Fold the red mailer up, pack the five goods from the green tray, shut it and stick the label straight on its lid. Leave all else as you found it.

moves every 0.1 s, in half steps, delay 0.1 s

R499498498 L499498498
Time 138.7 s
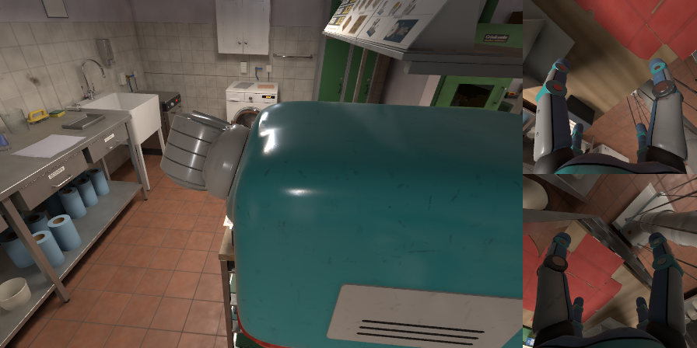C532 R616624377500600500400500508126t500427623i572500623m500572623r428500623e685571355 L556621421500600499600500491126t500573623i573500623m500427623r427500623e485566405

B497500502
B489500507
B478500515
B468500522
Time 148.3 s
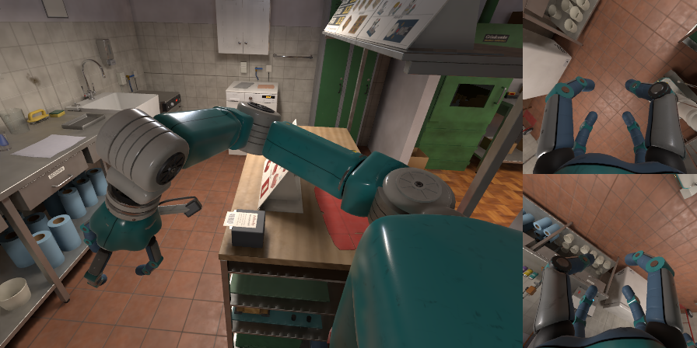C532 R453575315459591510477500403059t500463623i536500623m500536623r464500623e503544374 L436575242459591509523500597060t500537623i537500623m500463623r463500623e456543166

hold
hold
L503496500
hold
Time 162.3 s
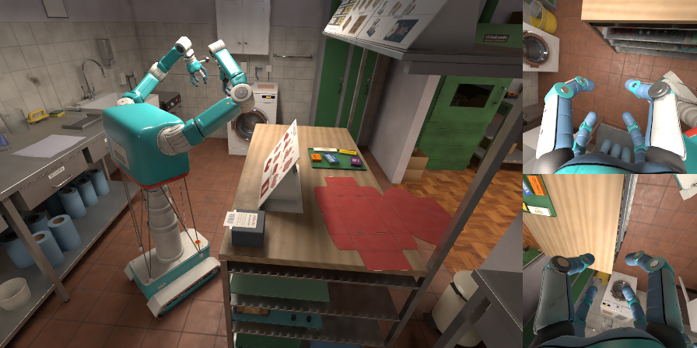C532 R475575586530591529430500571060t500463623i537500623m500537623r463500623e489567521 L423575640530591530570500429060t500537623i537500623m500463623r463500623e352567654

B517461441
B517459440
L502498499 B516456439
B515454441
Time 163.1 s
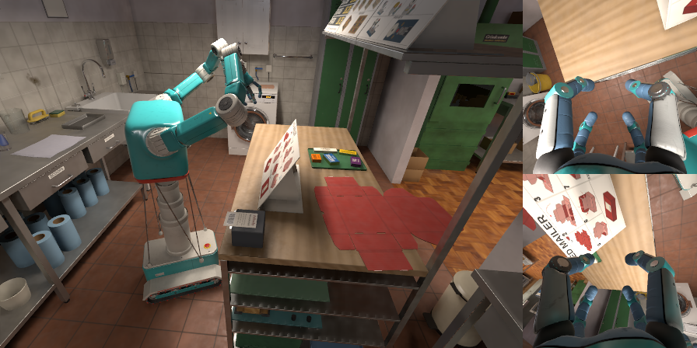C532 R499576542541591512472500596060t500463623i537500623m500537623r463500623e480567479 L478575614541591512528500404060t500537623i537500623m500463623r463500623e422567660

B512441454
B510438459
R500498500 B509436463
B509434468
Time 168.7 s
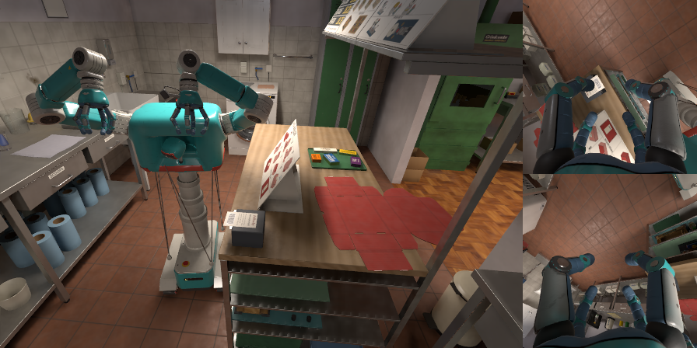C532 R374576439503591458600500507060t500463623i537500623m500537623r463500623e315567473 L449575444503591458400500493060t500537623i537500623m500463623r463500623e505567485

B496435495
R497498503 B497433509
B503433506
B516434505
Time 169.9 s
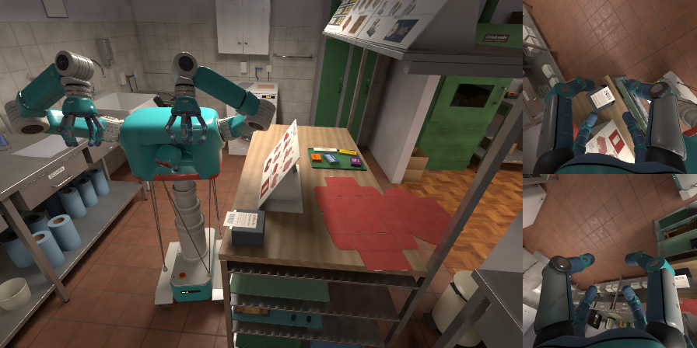C532 R378575418503591458600501509060t500463623i537500623m500537623r463500623e317567450 L452575425503590458400499491060t500537623i537500623m500463623r463500623e507567466

L488500495
hold
hold
hold
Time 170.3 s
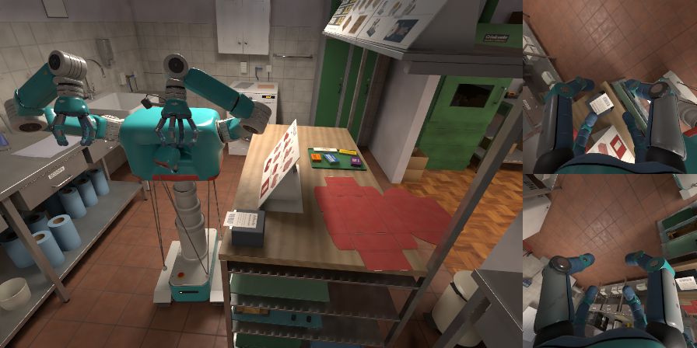C532 R371576418501591458600500503060t500463623i537500623m500537623r463500623e312567455 L446575421502591458400500496060t500537623i537500623m500463623r463500623e503567460

hold
hold
B500500501
B498500509
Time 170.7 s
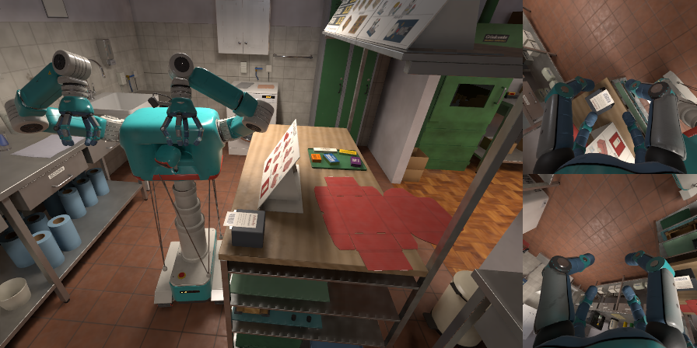C532 R374575418502591458600500506060t500463623i537500623m500537623r463500623e314567452 L448575422502591458400500494060t500537623i537500623m500463623r463500623e505567463

B490500516
B484500528
R500490516 L499490517 B481501538
L503496503 B478502552
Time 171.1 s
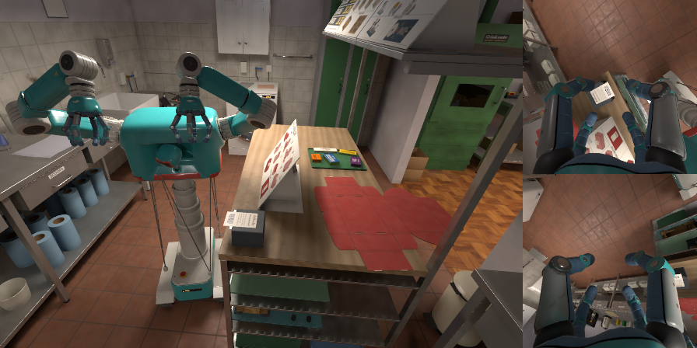C532 R381575420506591458599500514060t500463623i537500623m500537623r463500623e319567449 L456575430506591458401500486060t500537623i537500623m500463623r463500623e508567472

R505502496 L505500496 B477503565
B476504575
R500496503 B475506581
L498496504 B475508588
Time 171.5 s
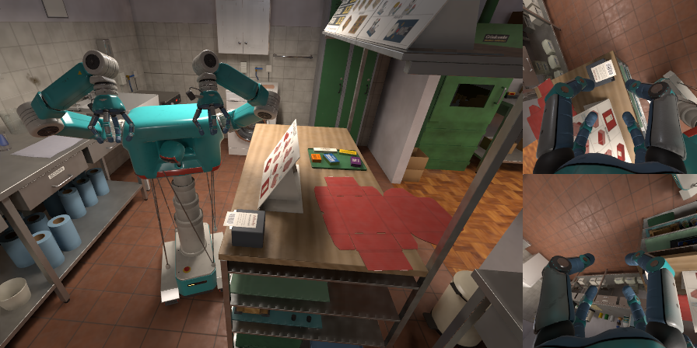C532 R398576427512591460596500530060t500463623i537500623m500537623r463500623e330567446 L469575449512591460405500470060t500537623i537500623m500463623r463500623e513567498

L501498502 B476509595
B478510595
B481512588
B484515578
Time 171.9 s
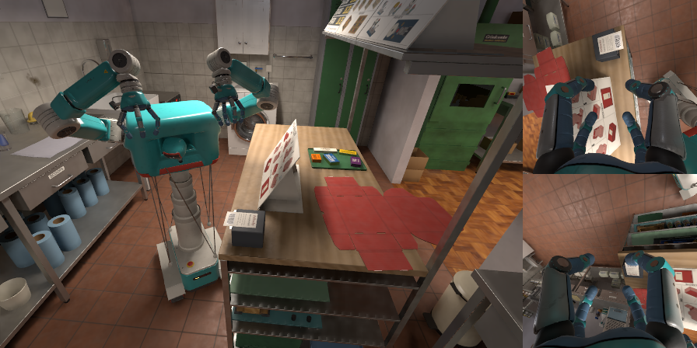C532 R415575437520591463588500547060t500463623i537500623m500537623r463500623e345567443 L481575473520591463412500453060t500537623i537500623m500463623r463500623e515567529

B488516568
B492517556
B497519539
R499498498 L499498498
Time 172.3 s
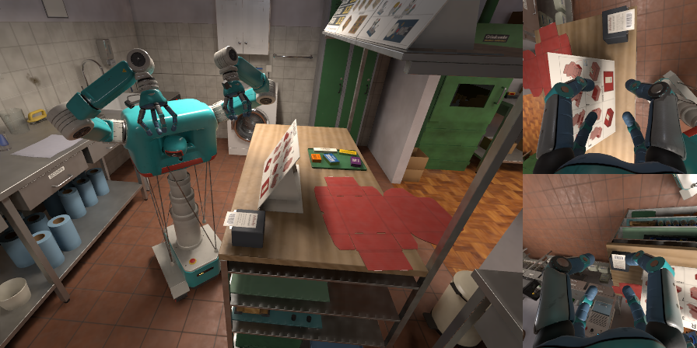C532 R427575444525591465581500558060t500463623i537500623m500537623r463500623e357567441 L487575488525591466419500441060t500537623i537500623m500463623r463500623e513567550

L499498496
R494498500
hold
hold
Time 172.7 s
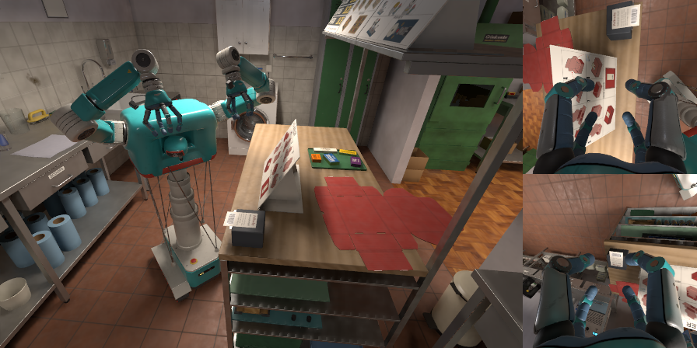C532 R429576444525591466580500561060t500463623i537500623m500537623r463500623e361567440 L489575490526591466421500439060t500537623i537500623m500463623r463500623e513567554

hold
hold
hold
hold
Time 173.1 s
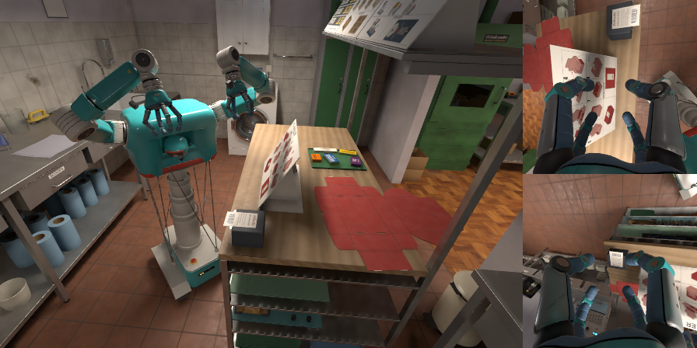C532 R430576444525591466580500561060t500463623i537500623m500537623r463500623e361567439 L489575490526591466421500439060t500537623i537500623m500463623r463500623e513567554

B500500500
B505500500
B516500501
B522500498
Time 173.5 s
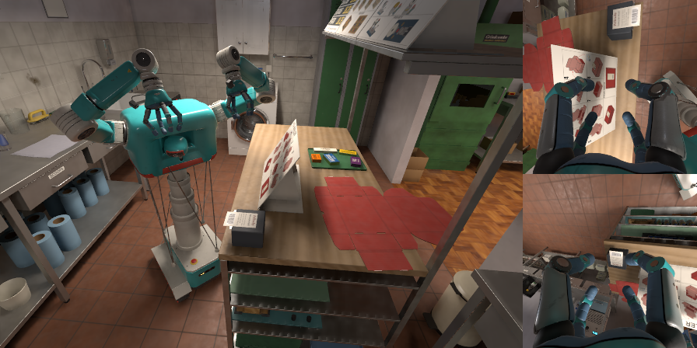C532 R431575444526590466579500561060t500463623i537500623m500537623r463500623e362567439 L490575490526590466421500438060t500537623i537500623m500463623r463500623e514567554

B517500490
B507500492
B502499503
B503499519
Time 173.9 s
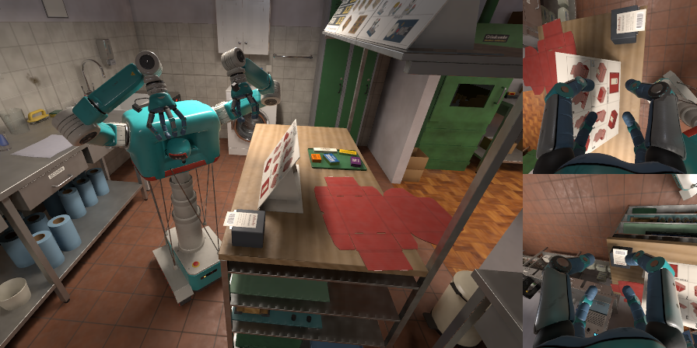C532 R434576438525591466579500561060t500463623i537500623m500537623r463500623e366567434 L494575484526591467421500439060t500537623i537500623m500463623r463500623e518567549

B504499533
L507502496 B504499543
R500498503 B505500551
B505503555
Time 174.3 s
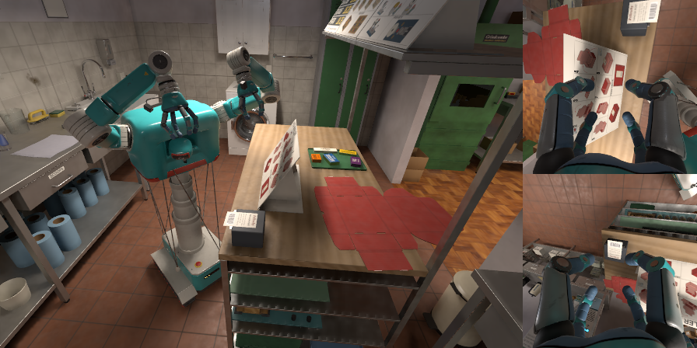C532 R447576441529591469572500569060t500463623i537500623m500537623r463500623e377567430 L501575493529591470428500431060t500537623i537500623m500463623r463500623e518567558

B506505559
R502498499 L503500500 B507506565
B507509567
B506511566
